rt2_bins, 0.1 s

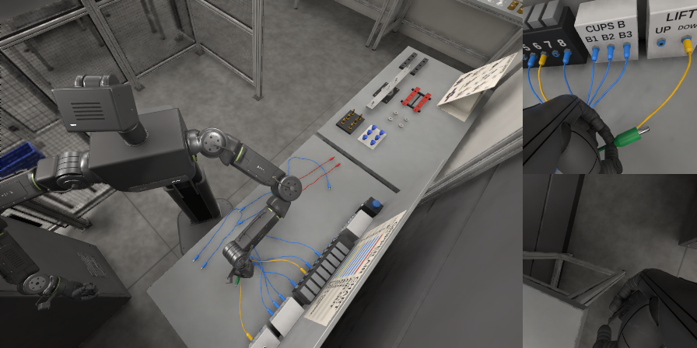R 371 -343 136, 9 93 -35, 28 -37 -89, 10, tips 14 24 91, 14 55 91, 5 37 62, -8 34 55, -18 34 49. L 459 184 119, 2 -50 -87, -39 -80 45, 0, tips 13 -33 91, 16 -45 92, 6 -37 54, -8 -35 48, -18 -35 44. Base. Camera 551 229 1160, -44 14 -89, 27 96 2

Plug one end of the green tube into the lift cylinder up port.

0 128 128 128 128 128 128 223 128 128 128 128 128 128 128 128 128 128 128 128 128 128 128 140 126 125 121 130 149 255 129 126 127 128 129 127 128 128 128 128 128 128 128 128 128 128 128 128
